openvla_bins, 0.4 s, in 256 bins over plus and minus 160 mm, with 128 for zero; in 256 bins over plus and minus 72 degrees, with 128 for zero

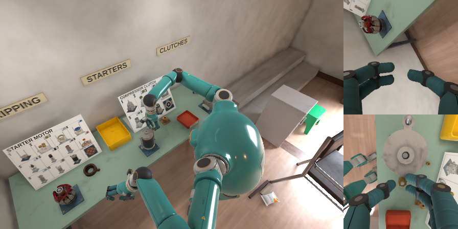R -121 82 1139, 0 68 73, -74 -49 46, 16, tips 0 -18 145, 12 16 147, -12 16 146. L -252 379 802, -60 60 52, 80 41 44, 20, tips 0 19 130, 12 -18 131, -12 -18 131. Base. Camera 1087, 0 -68 -73

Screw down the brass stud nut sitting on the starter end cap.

129 129 129 128 122 122 33 128 128 128 128 128 128 128 128 128 128 128 128 128 128 128 41 128 128 128 128 128 128 128 128 128 128 128 128
